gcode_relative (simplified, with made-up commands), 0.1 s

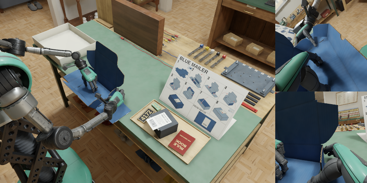R 505 -116 844, 19 76 -63, 96 -2 27, 95, tips 23 -8 124, 22 102 126, 4 103 125, -12 103 122, -28 102 104. L 447 39 837, 0 0 -100, -10 100 0, 66, tips 14 -5 125, 23 -88 126, 6 -83 125, -10 -40 62, -21 -40 56. Base. Camera -26 -940 1847, 47 53 -71, 74 -67 0

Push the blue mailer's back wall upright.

T1 G91 G1 X0.0 Y0.0 Z0.0 A0.0 B0.0 C0.0 S95.2
T2 G91 G1 X0.0 Y0.0 Z0.0 A0.0 B0.0 C0.0 S51.5
T2 M100 (thumb) 0.1 2.3 0.0
T2 M100 (index) 0.1 -2.0 -0.8
T2 M100 (ring) 0.0 -0.1 -1.6
